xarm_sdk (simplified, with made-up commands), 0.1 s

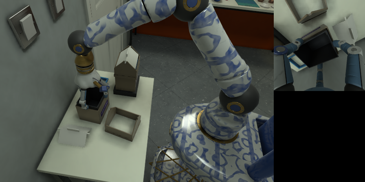R 573 63 110, 0 2 -100, 82 57 1, 90, tips 0 -57 147, 41 24 146, -46 29 146. Camera 290 451 656, 16 -66 -74, -95 -30 6
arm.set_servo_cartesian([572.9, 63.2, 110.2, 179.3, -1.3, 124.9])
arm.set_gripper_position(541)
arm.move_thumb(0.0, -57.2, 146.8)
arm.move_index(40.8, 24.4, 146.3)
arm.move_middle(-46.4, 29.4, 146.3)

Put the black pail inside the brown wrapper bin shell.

arm.set_servo_cartesian([572.7, 64.9, 109.9, 179.7, -1.2, 124.7])
arm.set_gripper_position(451)
arm.move_thumb(0.0, -41.0, 146.0)
arm.move_index(19.1, 10.5, 141.3)
arm.move_middle(-26.0, 9.0, 142.3)
